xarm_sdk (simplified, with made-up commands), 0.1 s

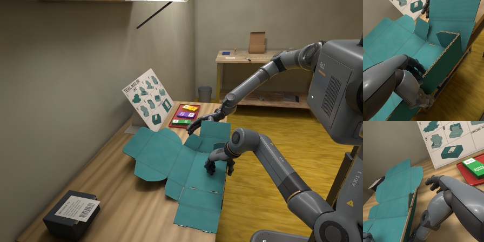R 537 -185 943, 12 89 -44, 98 -19 -11, 96, tips 16 -25 116, 31 121 114, 6 119 117, -19 119 114. L 425 22 901, -11 -2 -99, -93 37 9, 54, tips 17 -12 123, 27 -87 124, 6 -78 124, -15 -76 121. Base. Camera 417 685 1506, 22 -85 -49, -97 -22 -4
right.set_servo_cartesian([537.0, -184.5, 943.2, -165.9, -63.1, 66.6])
right.set_gripper_position(850)
right.move_thumb(15.7, -25.3, 115.8)
right.move_index(30.7, 120.6, 113.9)
right.move_middle(5.6, 119.1, 117.1)
right.move_ring(-19.2, 118.8, 113.6)
left.set_servo_cartesian([425.4, 22.2, 901.4, 174.6, -3.1, -111.3])
left.set_gripper_position(482)
left.move_thumb(17.4, -11.6, 123.3)
left.move_index(27.2, -87.0, 124.1)
left.move_middle(5.6, -78.2, 123.6)
left.move_ring(-15.2, -76.0, 121.0)
base.move(0.0, 0.0, 0.0)

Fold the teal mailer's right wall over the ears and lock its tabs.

right.set_servo_cartesian([559.5, -184.7, 940.8, -166.1, -58.8, 64.9])
right.move_thumb(17.7, -25.4, 115.7)
right.move_index(30.4, 118.3, 115.9)
right.move_middle(5.6, 118.7, 117.0)
right.move_ring(-19.5, 118.8, 113.5)
left.set_servo_cartesian([421.2, 26.5, 884.0, 171.3, -2.8, -110.9])
left.set_gripper_position(464)
left.move_thumb(17.0, -13.0, 123.4)
left.move_index(27.2, -82.8, 124.9)
left.move_middle(5.6, -79.6, 124.9)
left.move_ring(-15.6, -75.7, 120.9)
